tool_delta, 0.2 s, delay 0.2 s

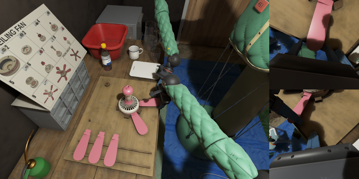R 142 765 637, -48 70 -52, -74 0 67, 0. L 139 756 527, -16 98 15, -14 -17 98, 76. Camera 792, -1 77 64, 100 1 0

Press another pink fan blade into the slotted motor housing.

R490500509500497500500 L500500500500500500460
